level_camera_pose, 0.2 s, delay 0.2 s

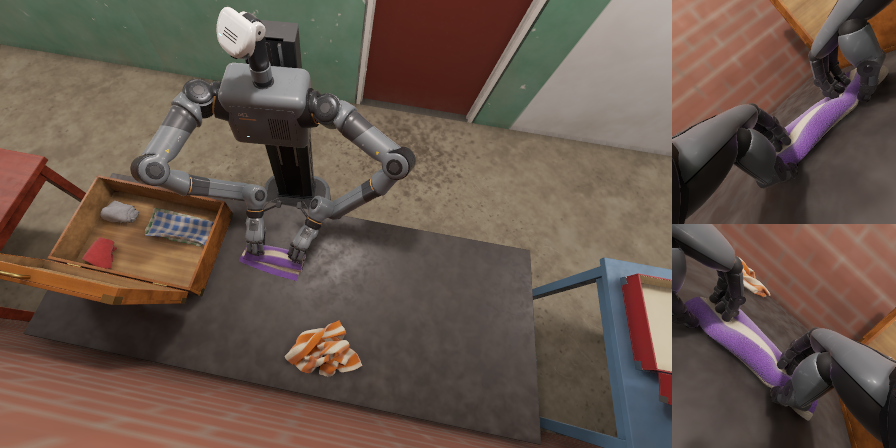R -268 1214 412, -1 96 -30, -5 -30 -95, 27, tips 17 25 124, 26 69 125, 6 69 124, -14 68 121. L -126 1213 384, -20 90 -38, 43 43 79, 27, tips 17 -25 123, 25 -69 125, 6 -68 125, -15 -69 121. Base. Camera 1999, 2 92 39, 100 -3 0
R433804353499596470495470405027t500500500i500500500m500500500r500500500 L469803346480590462543543579027t500500500i500500500m500500500r500500500 B500500500

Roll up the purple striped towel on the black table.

R433805351499596472495472404006t500506500i500494500m500494501r501491500 L468804344479590462543544579013t500493501i499511500m500508500r500506500
